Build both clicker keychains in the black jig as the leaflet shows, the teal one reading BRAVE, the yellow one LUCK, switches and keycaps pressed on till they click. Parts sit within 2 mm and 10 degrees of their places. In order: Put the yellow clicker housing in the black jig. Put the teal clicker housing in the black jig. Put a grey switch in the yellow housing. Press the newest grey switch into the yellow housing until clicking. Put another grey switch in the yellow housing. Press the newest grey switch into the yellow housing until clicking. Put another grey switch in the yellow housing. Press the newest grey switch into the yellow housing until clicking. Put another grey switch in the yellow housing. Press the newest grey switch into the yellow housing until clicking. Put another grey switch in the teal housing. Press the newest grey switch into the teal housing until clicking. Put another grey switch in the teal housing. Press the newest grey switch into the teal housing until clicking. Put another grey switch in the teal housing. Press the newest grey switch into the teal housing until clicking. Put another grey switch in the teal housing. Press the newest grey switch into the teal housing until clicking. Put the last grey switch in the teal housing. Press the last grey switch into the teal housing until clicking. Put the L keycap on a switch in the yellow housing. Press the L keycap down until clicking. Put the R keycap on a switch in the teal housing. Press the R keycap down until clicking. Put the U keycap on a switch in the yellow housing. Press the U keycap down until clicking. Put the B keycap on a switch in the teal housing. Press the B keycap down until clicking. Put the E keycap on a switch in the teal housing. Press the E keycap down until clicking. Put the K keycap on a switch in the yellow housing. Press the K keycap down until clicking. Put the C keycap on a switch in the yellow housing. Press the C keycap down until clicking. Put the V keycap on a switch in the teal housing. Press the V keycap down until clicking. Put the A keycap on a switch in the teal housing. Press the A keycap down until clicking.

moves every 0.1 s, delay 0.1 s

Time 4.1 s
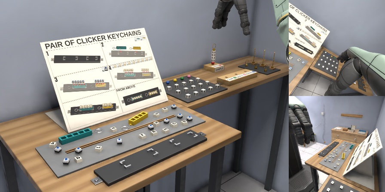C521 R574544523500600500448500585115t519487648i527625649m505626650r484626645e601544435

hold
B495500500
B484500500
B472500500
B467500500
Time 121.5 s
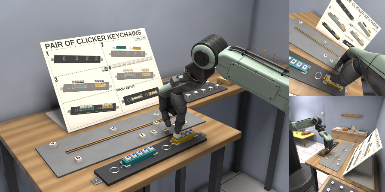C521 R522603459504600496447505584011t520535649i521578650m508552589r487549580e608560388

R479503514502505502500t500499500
R474511517502505501500
R476512515502504501500
R482510511502504501500
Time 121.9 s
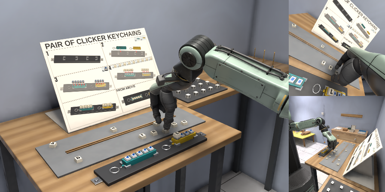C521 R513604465501600498452502588011t520535649i521578650m508552589r487549580e601559393

R491506506
hold
hold
R500505500
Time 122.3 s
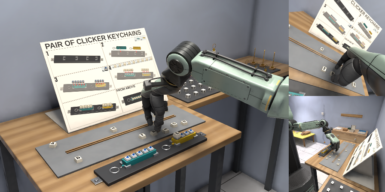C521 R509607468501600500455500589011t520535649i521578650m508552589r487549580e597558395

R500510500
R500511500
R500510500
R500506500
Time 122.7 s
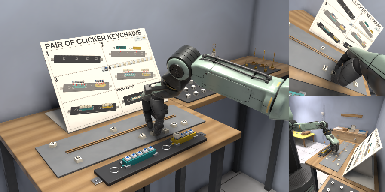C521 R508610468500600500455500589011t520535649i521578650m508552589r487549580e597558395

R500504500t500504500i500498500
Rt500507499i501494500
Rt500508499
Rt500508499i501493499
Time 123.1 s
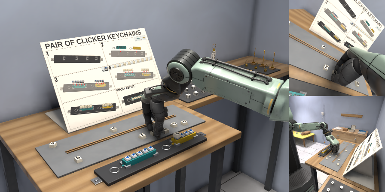C521 R508612468500600500455500589009t520536649i521577651m507552589r487549580e597558395

Ri501492499
R501502499t500503500
Rt500501499i500496498
Rt501504498i501494498m501500497r500500497
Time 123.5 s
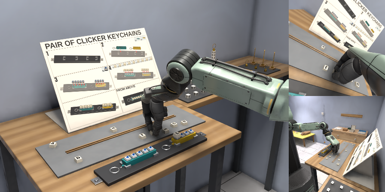C521 R508612468500600501455499589001t519542649i521573651m507552590r487549580e597558395

Rm501500496r500500496
R501499499t501506499i501494499
R500497497m500500496r500500497
R495492488499499500500m500500496r500500497
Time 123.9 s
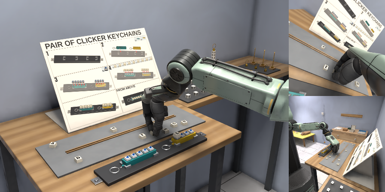C521 R509612468500600500455500589001t520542648i522572650m508552586r487549576e598558395

R490487476499498500500
R485482460499496500500m500500497r500501497
R480480446499495499500
R478483441498495499500
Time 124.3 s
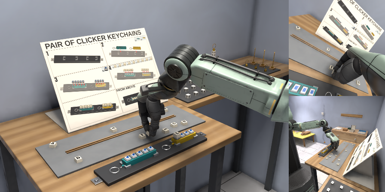C521 R505606457500600499452500588000t520543649i522572651m508552582r487549573e598559392

R478488443498495499500
R483496454498495499500
R488503468
R494504484498498500500
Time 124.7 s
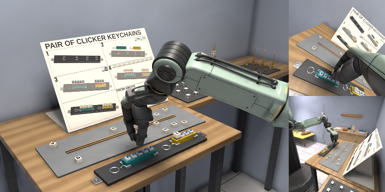C521 R496601433502600499446502584000t520543649i522572651m508552581r487550571e597559389

R498501495
R500500500
hold
hold
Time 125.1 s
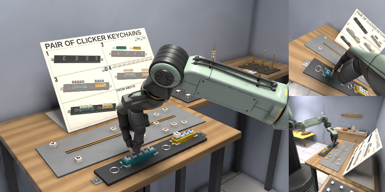C521 R494602429502600497444503583000t520543649i522572651m508552581r487550571e597559389

R500503499500499498500
R500505498500498496500
R499506499500498497500
R499505500
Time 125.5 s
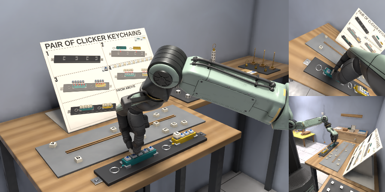C521 R495604429505600497443505582000t520543649i522572651m508552581r487550571e595558389

R500503500
Rt500504499i500496499
R501501500t500501500i500499500
Rt500499500i500501500
